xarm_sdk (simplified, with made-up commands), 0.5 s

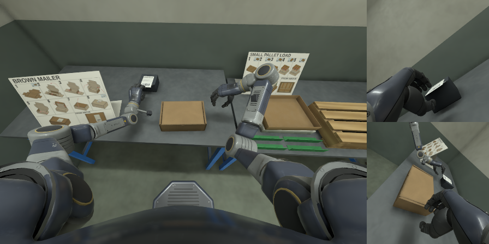R 530 -189 152, 2 10 -99, 24 96 10, 32, tips 15 24 124, 21 70 125, 4 71 125, -12 71 122, -28 72 109. L 701 258 83, 83 -6 -56, -56 4 -83, 29, tips 15 -25 124, 21 -69 125, 4 -69 125, -13 -69 122, -28 -71 109. Base. Head 0 57. Camera 104 0 647, 54 0 -84, 0 -100 0
right.set_servo_cartesian([529.6, -189.4, 152.4, 174.1, 0.0, 166.0])
right.set_gripper_position(283)
right.move_thumb(15.3, 23.7, 124.3)
right.move_index(20.9, 70.4, 125.3)
right.move_middle(4.2, 70.9, 125.4)
right.move_ring(-12.4, 70.9, 121.9)
right.move_little(-27.6, 72.5, 109.2)
left.set_servo_cartesian([700.8, 258.4, 82.8, -124.0, 0.0, -94.3])
left.set_gripper_position(260)
left.move_thumb(14.7, -24.5, 124.4)
left.move_index(20.9, -69.0, 125.3)
left.move_middle(3.9, -68.6, 125.3)
left.move_ring(-12.7, -69.3, 121.7)
left.move_little(-27.8, -71.4, 109.3)
base.move(0.0, 0.0, 0.0)
head.move(-0.1, 57.3)

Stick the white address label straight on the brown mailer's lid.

right.set_servo_cartesian([529.2, -188.9, 151.9, 174.0, -0.1, 165.9])
right.set_gripper_position(277)
right.move_thumb(15.3, 23.4, 124.3)
right.move_index(21.0, 68.5, 125.3)
right.move_middle(4.5, 71.1, 125.4)
right.move_ring(-12.5, 70.8, 121.9)
right.move_little(-27.5, 72.9, 109.2)
left.set_servo_cartesian([735.8, 256.1, 78.4, -123.9, -0.1, -94.7])
left.set_gripper_position(173)
left.move_thumb(15.9, -32.5, 122.2)
left.move_index(20.9, -64.6, 124.3)
left.move_middle(3.9, -66.4, 124.3)
left.move_ring(-12.7, -67.3, 121.7)
left.move_little(-27.8, -69.4, 109.3)
base.move(0.1, -0.1, 0.0)
